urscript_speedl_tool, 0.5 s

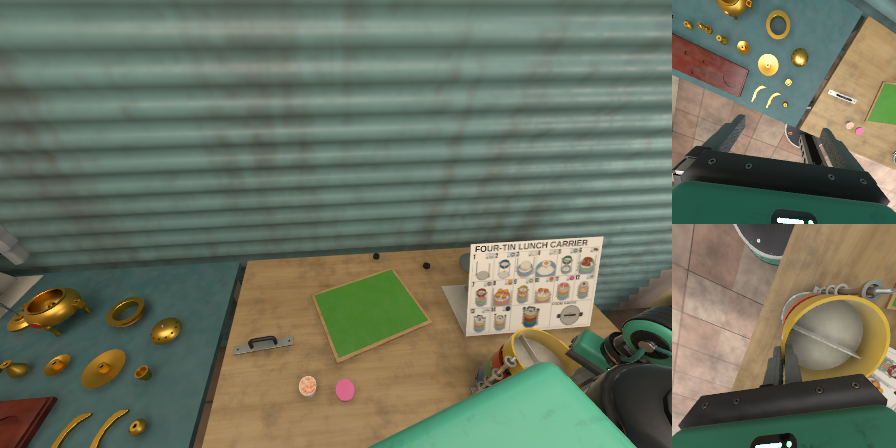R 495 578 180, 0 100 0, -64 0 77, 4. L -548 285 243, 0 100 0, 94 0 34, 110. Base. Head -20 40. Camera 787, 0 64 76, 100 0 0

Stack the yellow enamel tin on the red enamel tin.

speedl(in_tool([0.000, 0.001, 0.042, 0.00, 0.00, 0.00]), a=5) # right
rq_move(255) # right
speedl(in_tool([0.000, 0.001, 0.000, 0.00, 0.00, 0.00]), a=5) # left
rq_move(0) # left
set_base([0.000, 0.000, 0.000])
set_head([0.00, 0.00])
